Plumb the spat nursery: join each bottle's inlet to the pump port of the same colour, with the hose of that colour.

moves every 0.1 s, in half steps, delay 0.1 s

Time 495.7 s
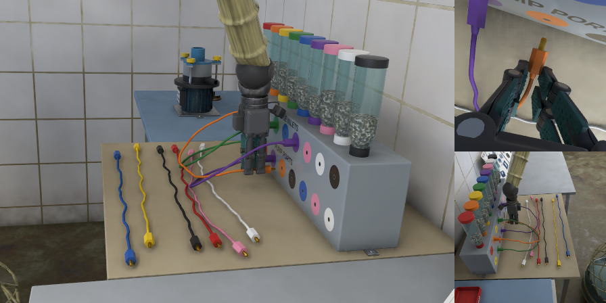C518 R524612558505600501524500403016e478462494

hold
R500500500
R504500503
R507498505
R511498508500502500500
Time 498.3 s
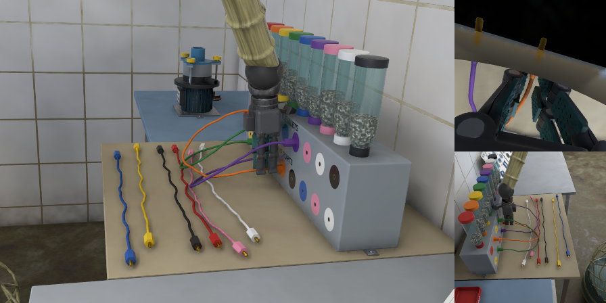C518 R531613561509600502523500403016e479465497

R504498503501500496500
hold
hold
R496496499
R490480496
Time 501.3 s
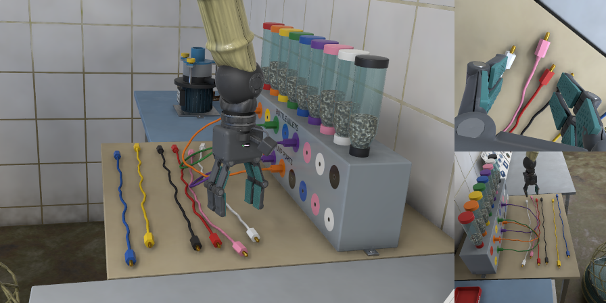C518 R512606485503600496413500451070e468439464

R497528493
hold
hold
hold
hold
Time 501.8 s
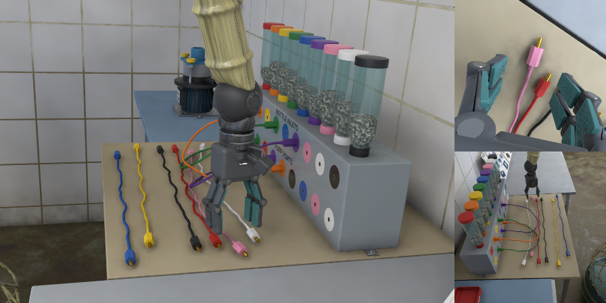C518 R512612483503600495411500454070e470443465

hold
R502504502500506500460
R504508503500512500460
R506514503500520502460
R506518503500526502500
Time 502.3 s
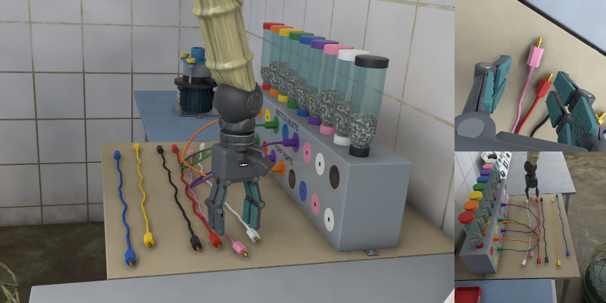C518 R512613483503600495409500457049e471444466

R504522503498522500500
R504522503498516498500e510518516
R502522502e508522503
R498524500500502500500e508524501
R500518500e505516505
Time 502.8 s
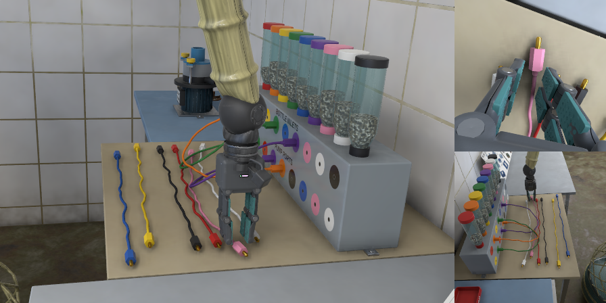C518 R514619483501600494404500473028e473449469

Re502506500
hold
hold
hold
R498500500500500500487
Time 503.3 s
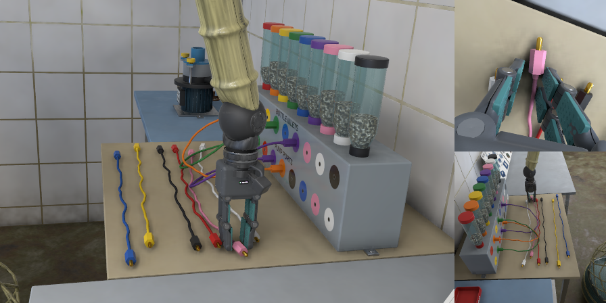C518 R514622483501600494404500473028e474451470

hold
hold
R500500502
R500488502
R500468502500500500497
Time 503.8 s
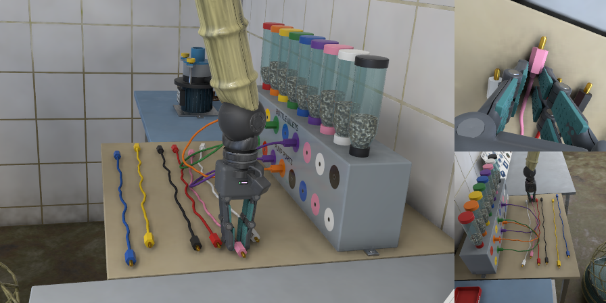C518 R514622483501600494404500473017e474451470

R500464500
R500480500
R498496500
hold
hold
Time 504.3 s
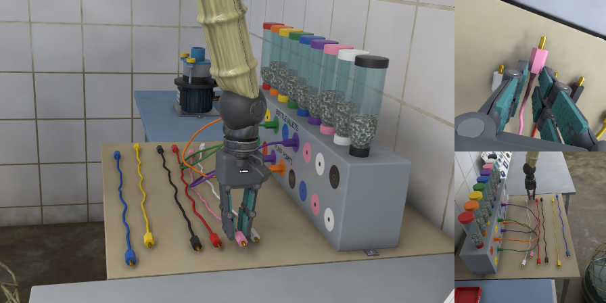C518 R514616483501600494404500473017e472447469

hold
R500476510500488500500
R505458519500476500491
R508456528500468500491
R507468532500464500491
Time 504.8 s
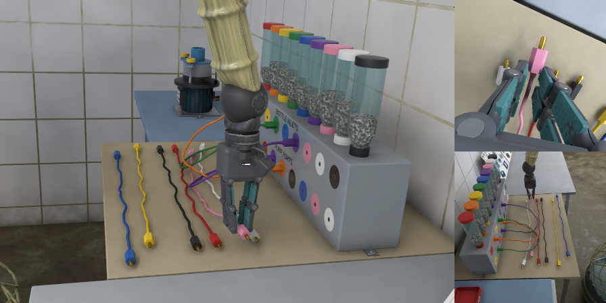C518 R514612485502600495406500465017e471443468

R509478532500464500500
R508486528500464500500
R505492521502462500500e498504477
R503496517502462500500e498508473
R506498513500464500500e499510480
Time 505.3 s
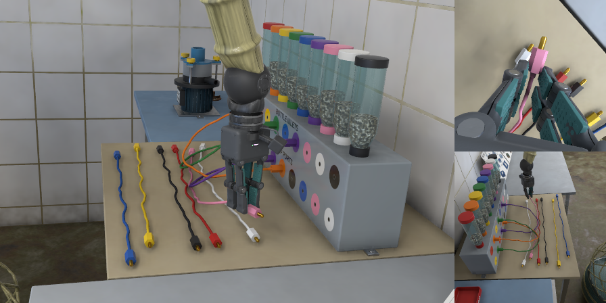C518 R516606493503600495424500435017e470441466

R507498517500462500500e499512482
R507500517500462500500e499512480
R508500515500464498500
R510500514502464498500
R512500516502462500500
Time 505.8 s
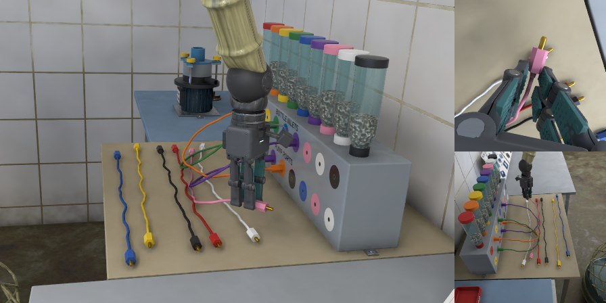C518 R518606497505600497451500413017e470444461

R512500516500462500500
R514500514500464500500
R514500512500464500500e501520480
R514502512500462500500e502524478
R524504516500462498500e503528482
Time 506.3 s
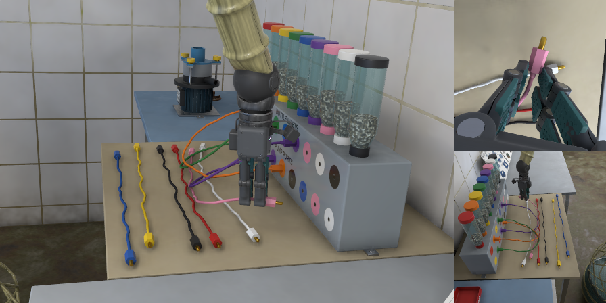C518 R522607500505600499481500402017e470449456

R535508520500464498500
R545512522500464500500
R549514522500466500500
R542520515502476498500
R531522507
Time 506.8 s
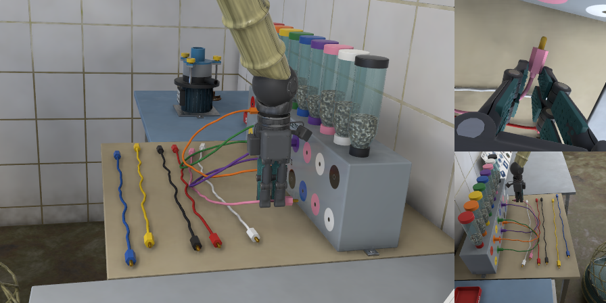C518 R532610505505600501519500402017e472459454

R518514501500498498500
R506502501
hold
hold
hold
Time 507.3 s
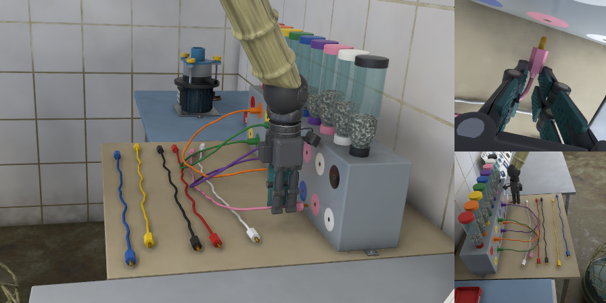C518 R537613506506600501523500403017e474463455

hold
R504500503
R507498505
R509498508
R511498508
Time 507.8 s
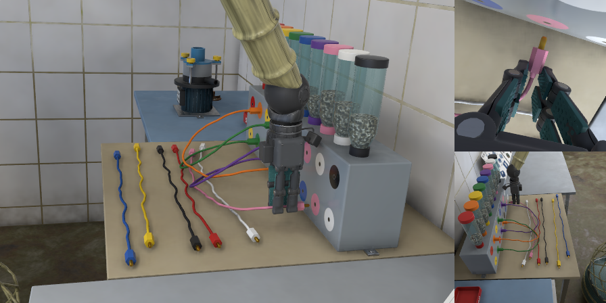C518 R537613506506600501523500403017e474464455

R511498506500502500500e502510498
R510498504
R510500504500500500500
R510500504
R512498504500500498500
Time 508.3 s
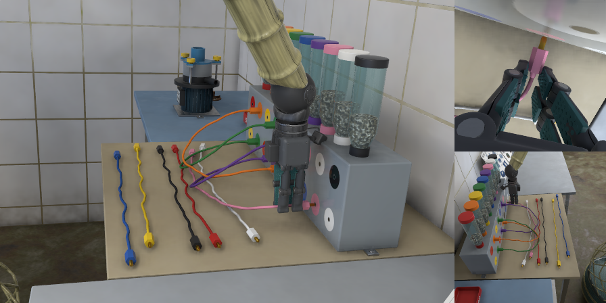C518 R540613508505600501522500403017e474466456

R512498504501500496500
R513498504501500494500
R517498505501500494500
R517498505501500494500
R521496507501500492500
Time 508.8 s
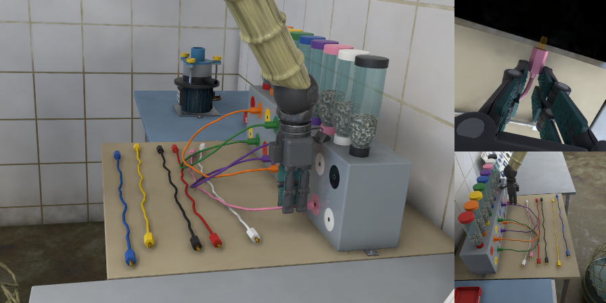C518 R542613508507600502523500403017e475467457

R527496508
R529496509
R529496509
hold
hold
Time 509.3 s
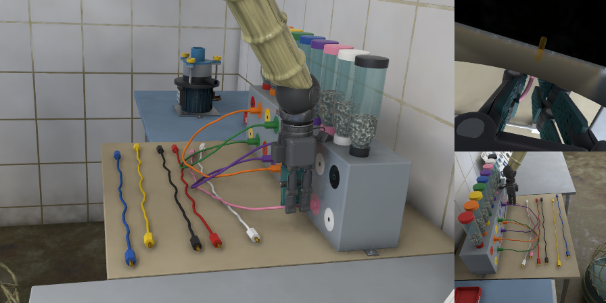C518 R544613509508600501523500403017e475467458

R513498504
R506498503
R504498503
R502498502503500496513
hold
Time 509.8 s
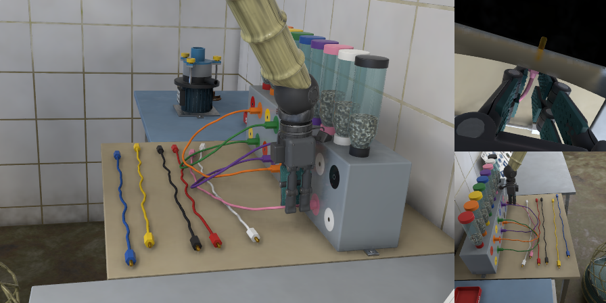C518 R544613509509600502523500403017e475466458

hold
hold
R496496499
R488482498
R478464498e488466484
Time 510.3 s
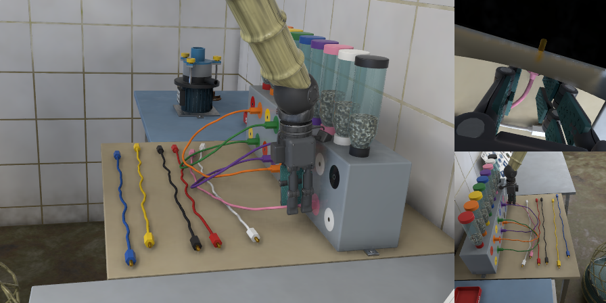C518 R544613509510599503523500403030e475466458

R459444505500496500500e481446479
R443434517498488500500e479436482
R446430544498480500500
R456432568498472502500
R462434581497468504500
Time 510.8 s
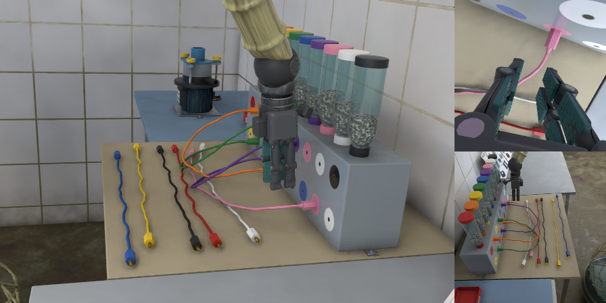C518 R533599513511599503531500405030e470452454

R462438583499468504500e493466519
R459446587500468502500e496474524
R457458590500468502500e500478535
R456476596500468502500e506486548
R453492600500468502540e511496557
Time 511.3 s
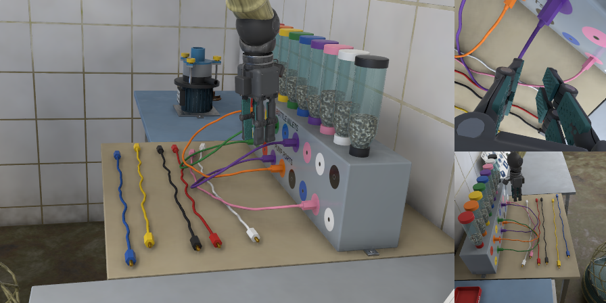C518 R523583535508600505557499418030e469442462

R453498600500468500500e512502561
R454498598500468500500e512504563
R454498598500468502500e510506564
R452500597500470502500e510508564
R452502597500470500500e509514566
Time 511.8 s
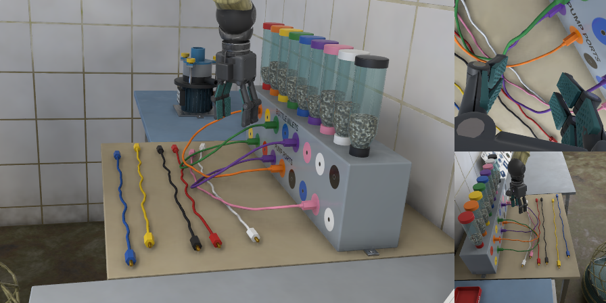C518 R510582562505600506579499439070e472442479

R453500600500468500500e507512568
R454502598500468502500e505516570
R454502598500468502500e505518570
R454504598500468500500e503520571
R454506598500470500500e500522573
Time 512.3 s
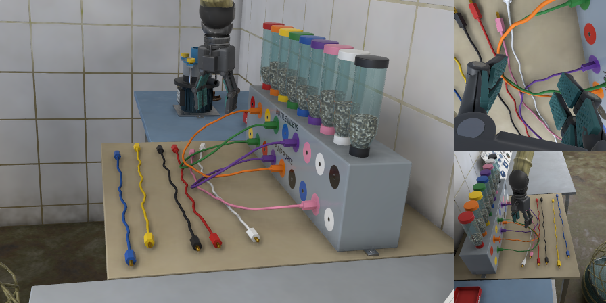C518 R497583589503600506594500465070e474445498

R454512598500470500500e500530575
R457524592500468500500
R463546577500468502500
R470568560500470502500
R482580538502478500500e505566543
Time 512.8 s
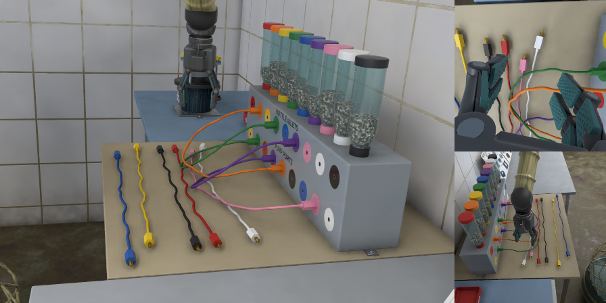C518 R486589614500600505600500494070e474454519

R491586521502488500500e505566531
R497586508e504562525
R498586498e503558519
R502566478e506542499
R503544458e507516479
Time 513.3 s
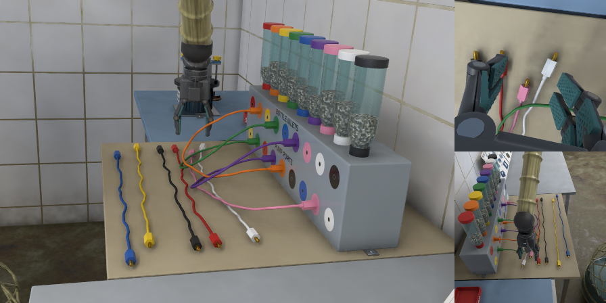C518 R483611619499600505600501505070e475472529

R504518440e510496465
R503506434e509482455
R502498439e509484459
R502498454e505484466
R502498474e503492482
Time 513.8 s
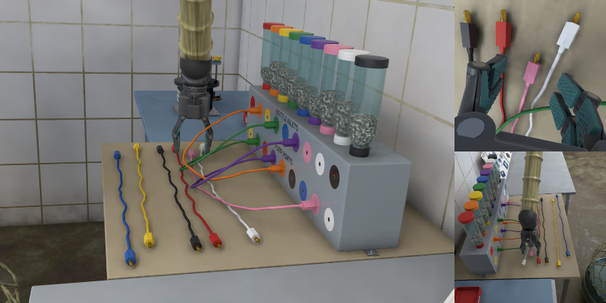C518 R484618605499600506600500505070e477472520

Re501498494
hold
hold
R498500500500506500460
R496500499500512498460
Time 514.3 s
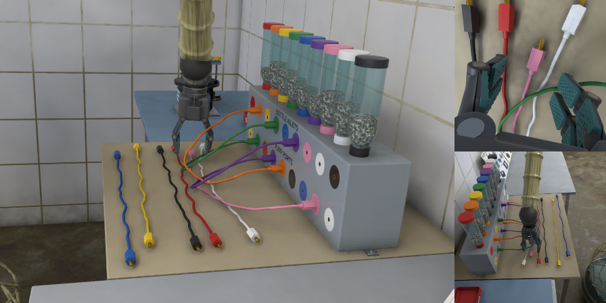C518 R484617602499600505600501505070e477471518

R496500499500514498460
R496500499500514500468
R498508500e502510500
R500516500
R500520500
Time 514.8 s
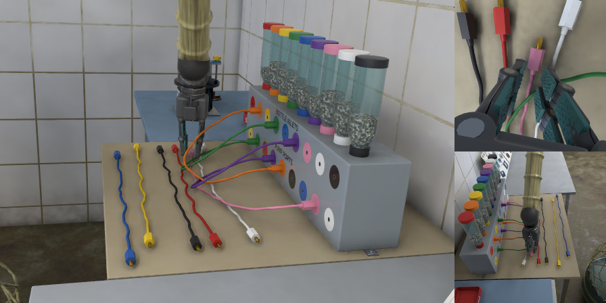C518 R483618602500600506600500495024e477470519

R500518500
R498514500
R498514500500500502490
R500514500500500502500
hold
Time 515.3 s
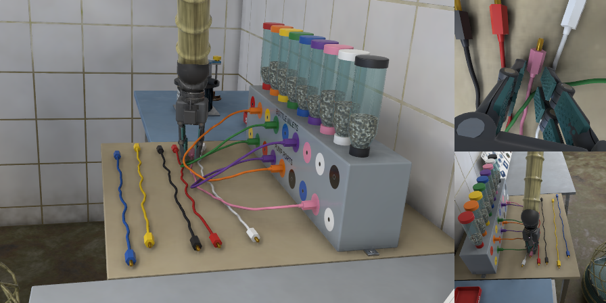C518 R484620602501600506600499494020e477472520

hold
R496508497
R496492497
R496476497
R496478499
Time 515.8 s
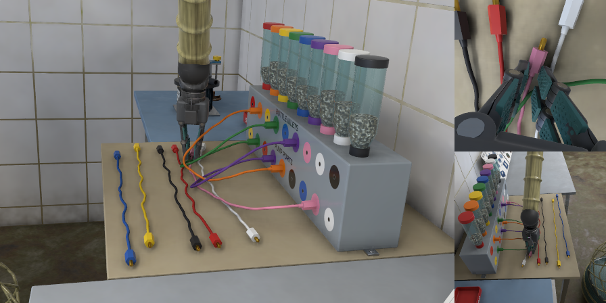C518 R484620602501600506600499494015e477471520

R498488502
hold
hold
hold
hold
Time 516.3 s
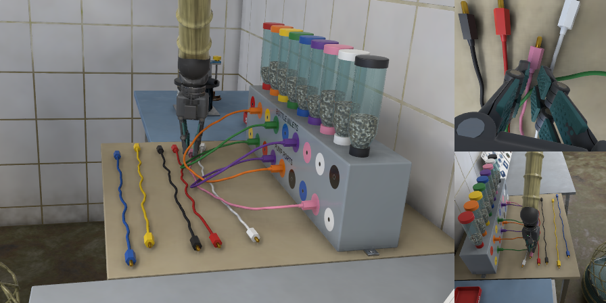C518 R483617602500600506600500494014e477469519

R500498500500494500540
R502500500500490500540
R504502499500488500540
R502504498500488500527
R500504500
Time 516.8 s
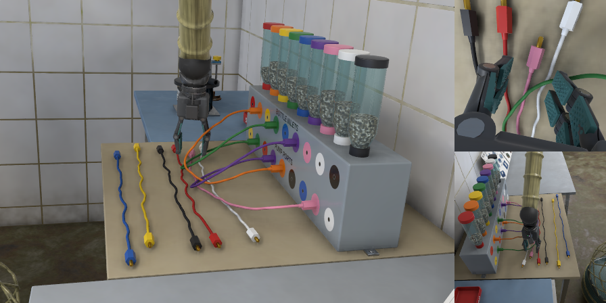C518 R484617601500600506600500501061e477469519

hold
hold
hold
R498500510500496500460
R497500520500494500460
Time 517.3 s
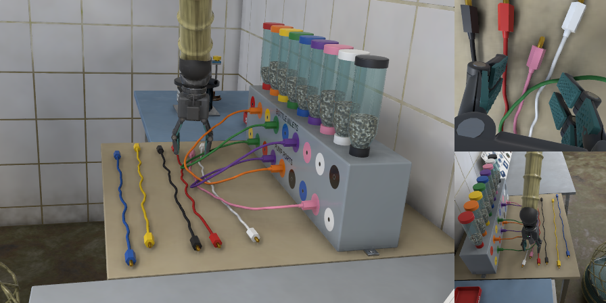C518 R484617601500600506600500504069e477470519

R495500532500492500460
R494500538500492500500
R495500534500492500500e497514518
R496500524500494498500e498510512
R498502512
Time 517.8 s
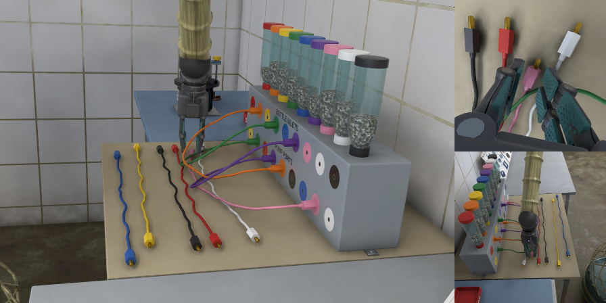C518 R483618609499600505599500510028e476473524

R499504506
R500510502
R498514500
R498514500
R498514498
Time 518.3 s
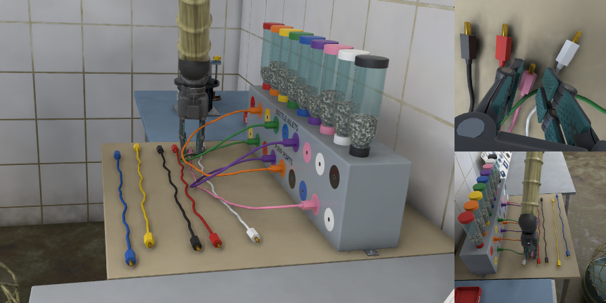C518 R483619611500600505599500512029e476475525

R501510482
R502508466
R503508456
R505508456e508500465
R503510470
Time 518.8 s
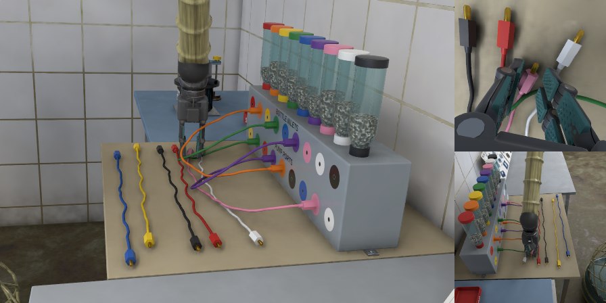C518 R483620606501600506599499512029e477473523

R498510488500500502486
hold
hold
hold
R493504495
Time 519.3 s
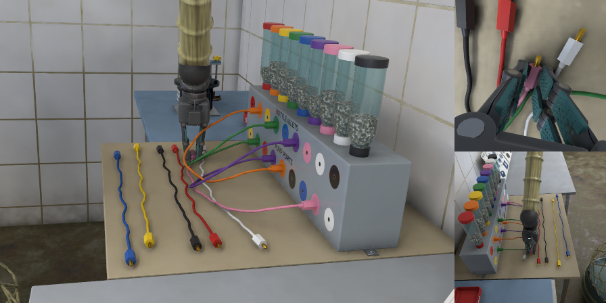C518 R484621602501600506599498512018e477473520

R495488495497502504496
R494472497
R498474500500500502500
hold
hold
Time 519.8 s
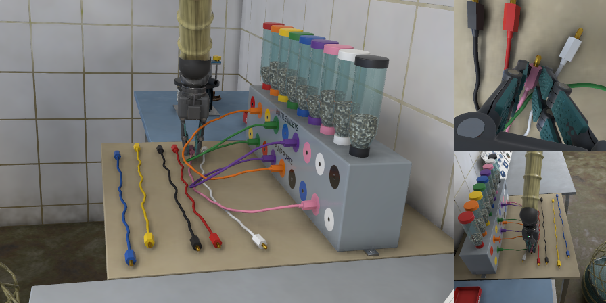C518 R484617602500600506599500512018e477470518

hold
R500498500
hold
hold
hold
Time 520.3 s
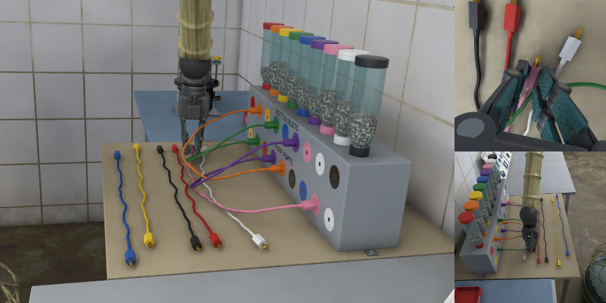C518 R484617602499600506599500512018e477470518

R476468486500506500500e498466488
R452438472500510500490e493432481
R435430461500514500500e487416482
R424440455498516500500e482418487
R425444451498518502500e480422485
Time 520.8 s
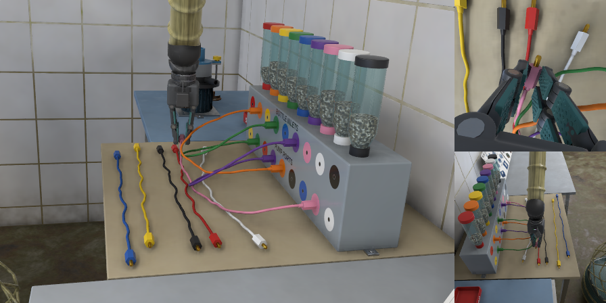C518 R475607597500600506600499505017e475458515

R428446446498520502500e479426480
R434452434500522502500
R442462422500524502500
R456476412500528502500e485450457
R467490403498530502500e493470442
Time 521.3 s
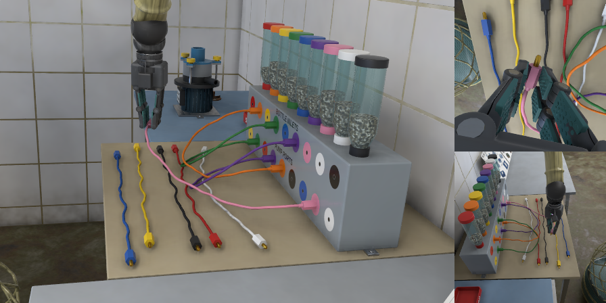C518 R458594583501600506599499488017e469437509

R478496397498530502500e500482425
R489496393498530500500e500488413
R499496394498532500500e500492403
R507496396500534500500
R517496397500534500500
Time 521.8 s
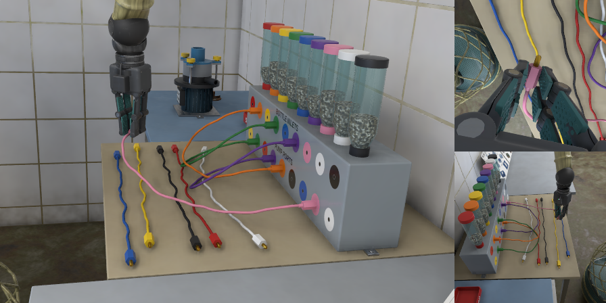C518 R452591553503600506591500458017e469432488

R525496399498536500500
R540494405498536502500
R555494414498536502500
R572494429498536500500e477494429
R586496445498534500500e482500446
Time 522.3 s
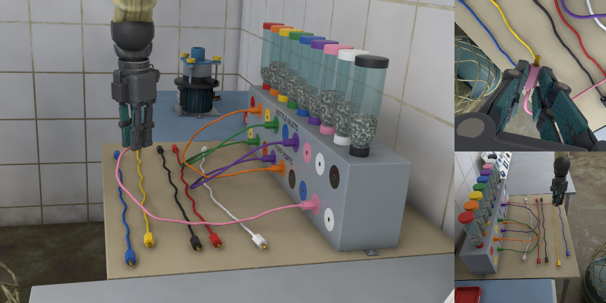C518 R460590526503600505572501431017e464431460

R597496465498534500500e491502470
R604494483498532498500e498510486
R606494499498530498500e505514495
R604494507500528500500e510520502
R604494511500526500500e513524504
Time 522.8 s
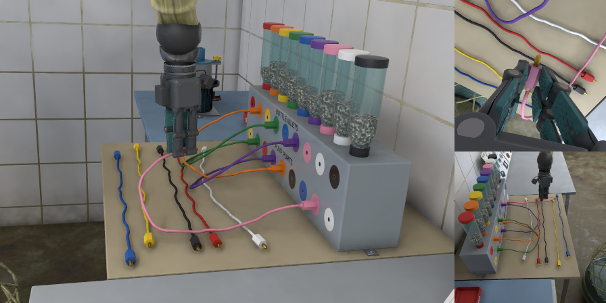C518 R486589517505600503547500412017e462433451

R606496511500526498500e517528509
R603496513500524498500e518528515
R603494517500520498500e519530519
R602496521e521536520
R598498520500504498500e523540522
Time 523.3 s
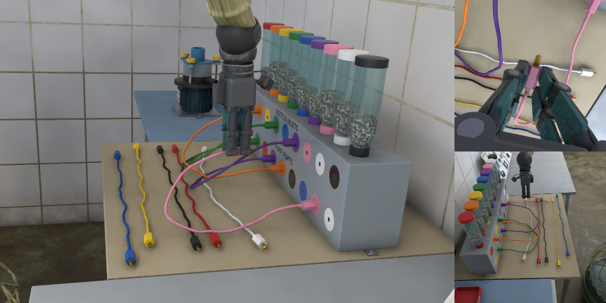C518 R515588520505600502526500403017e466441453

R575510514e519536519
R547518508e516530517
R522512504e509516510
Re503504505
hold
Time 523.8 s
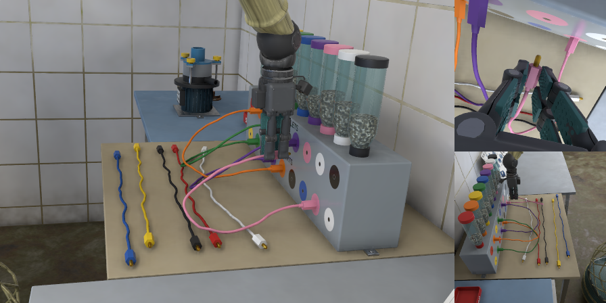C518 R532590523505600502524500403017e471450457

hold
hold
hold
R498502502
R498502502
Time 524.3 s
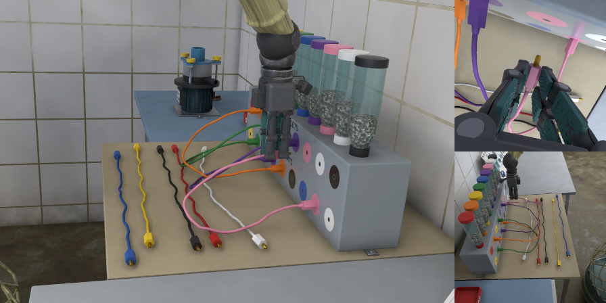C518 R532590523505600502524500403017e471449458

hold
hold
R510498504
R517498507500500502500
R523498510499500504500
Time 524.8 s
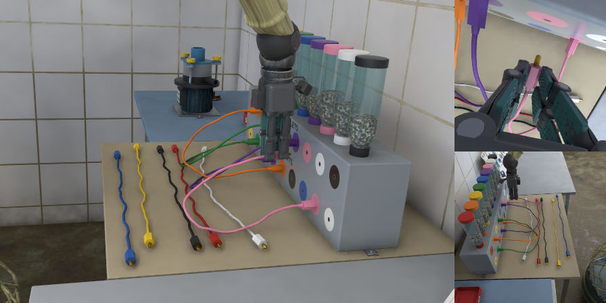C518 R533590524505600502524500403017e471450458

R527498510499500504500
R527498510499500504500
R523498510
R517498509
R511498506e502508502
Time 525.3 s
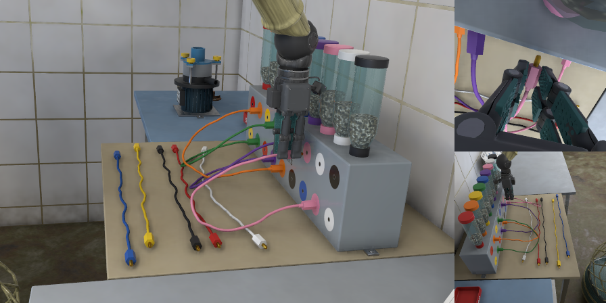C518 R540590526502600501524501403017e473454461

R510500504501500496500e500506498
R508500501
R508500501501500496500
R510502504501500496500
R510502504501500494500
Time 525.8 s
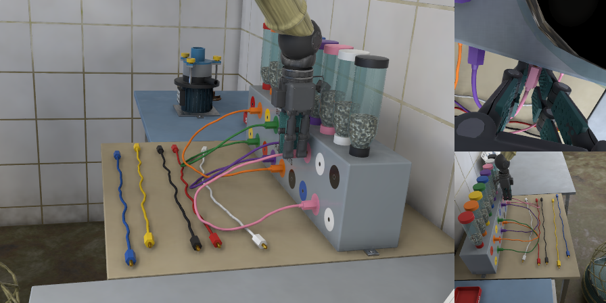C518 R542590527504600502524501403017e474455462

R512502502
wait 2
R510500504
R510498504
hold
R510498504501500496500
hold
